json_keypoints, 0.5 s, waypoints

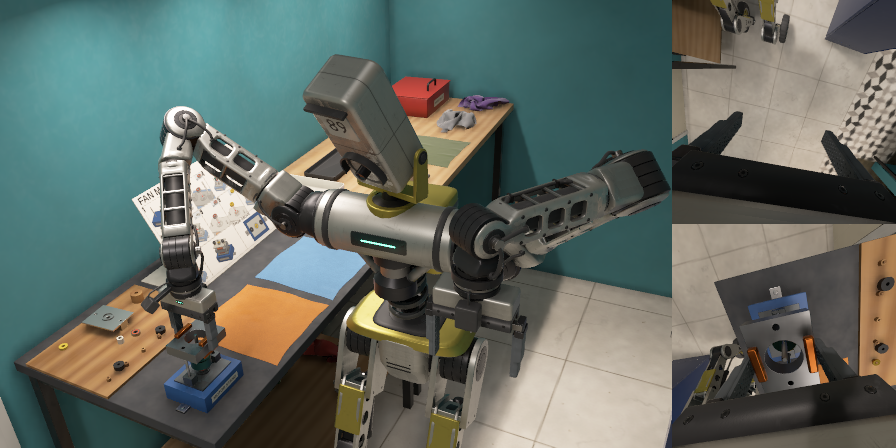R 302 -339 133, 0 0 -100, 0 -100 0, 78. L 364 269 335, 0 0 -100, 0 100 0, 110. Base. Camera 1102 480 970, -76 -44 -47, -47 88 -7
{"right": {"points": [301.6, -338.3, 252.9, 301.9, -289.9, 132.6, 301.6, -387.6, 133.1]}, "left": {"points": [364.2, 269.3, 455.1, 364.3, 334.4, 335.1, 364.4, 204.4, 335.1]}, "base": [0.0, 0.0, 0.000]}

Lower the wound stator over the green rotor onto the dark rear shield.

{"right": {"points": [301.0, -337.5, 242.5, 301.4, -294.4, 122.3, 301.1, -381.8, 122.7]}, "left": {"points": [363.7, 269.6, 455.2, 363.8, 334.6, 335.2, 363.8, 204.6, 335.2]}, "base": [-0.2, 0.0, 0.000]}
